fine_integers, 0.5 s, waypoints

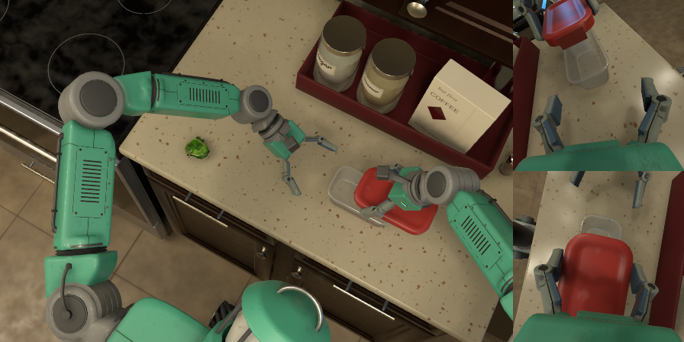R 551 -34 108, -3 50 -87, 100 6 1, 97. L 535 100 64, -5 -85 -53, -99 12 -11, 112. Base. Camera 72 -30 1287, 30 19 -94, 54 -84 1
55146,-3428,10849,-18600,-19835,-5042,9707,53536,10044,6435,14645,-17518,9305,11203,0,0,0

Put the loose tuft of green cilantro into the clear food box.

55646,-12013,11227,-18592,-19833,-4993,8794,50745,18968,8341,11953,-23314,6497,11203,-14,-4,4
